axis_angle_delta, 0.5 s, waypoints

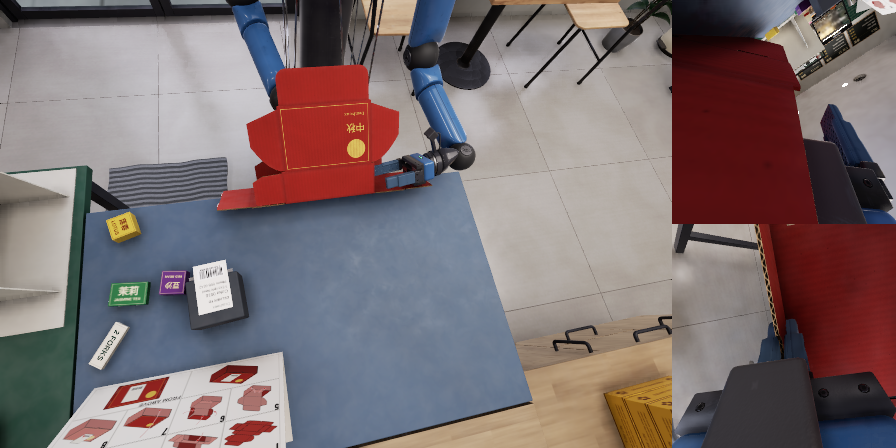R 375 -97 -11, 68 38 -63, 69 -1 73, 7. L 483 47 114, 9 -99 -9, 71 0 70, 92. Base. Camera 821 -233 843, -29 17 -94, 19 98 11

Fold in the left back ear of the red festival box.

right position: 0.1 0.0 -0.1; rotation: 0.16 0.97 0.16 0.2; gripper: 0.0
left position: 0.2 -5.1 0.2; rotation: -0.54 0.67 -0.51 0.5; gripper: 5.0
base: 0.0 0.0 0.0
